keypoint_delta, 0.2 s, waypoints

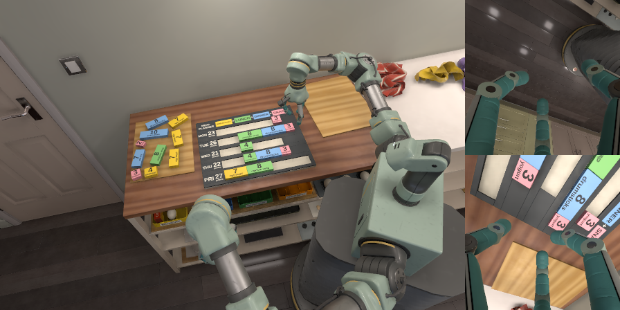R 175 875 879, 0 100 0, -19 0 98, 48, tips 0 -54 147, 18 11 147, -19 10 147. L -98 752 244, 0 100 0, 40 0 92, 67, tips 0 64 148, 26 -15 151, -26 -15 151. Base. Camera 1041, -8 79 61, 99 10 0

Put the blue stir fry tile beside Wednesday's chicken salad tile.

R500500500501500496499500505t500500500i500500500m500500500 L500500500493500485506500515t500490499i493504497m507504497 B500500500
